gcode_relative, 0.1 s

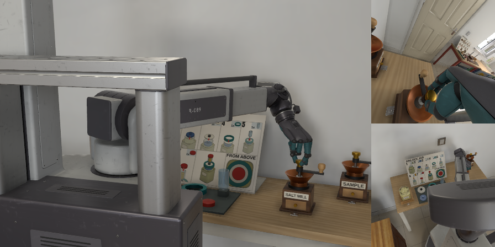R 552 -399 165, 1 0 -100, -67 -74 0, 20, tips 15 29 122, 24 63 123, 6 64 123, -8 29 66, -17 31 57. Base. Camera -942 -459 594, 94 28 -21, 29 -96 0

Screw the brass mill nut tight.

G91 G1 X-0.3 Y0.0 Z-0.1 A-0.1 B0.0 C-1.1 S6.2
M100 (thumb) -1.1 -6.5 1.5
M100 (index) 0.5 3.5 0.5
M100 (middle) 0.0 2.6 0.6
M100 (ring) 0.0 0.1 1.1
